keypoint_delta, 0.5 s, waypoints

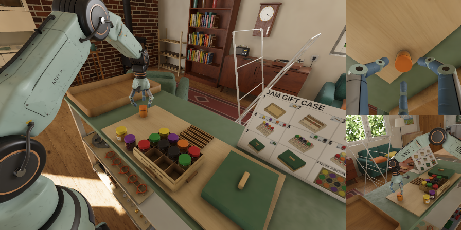R -157 428 775, 0 100 -1, -88 0 48, 71, tips 0 -44 147, 38 22 146, -38 22 147. Base. Camera 533, 2 55 84, 100 -4 0

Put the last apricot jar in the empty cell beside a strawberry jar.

R500536498473500516528500486t500515499i487492499m513492499 B500500500
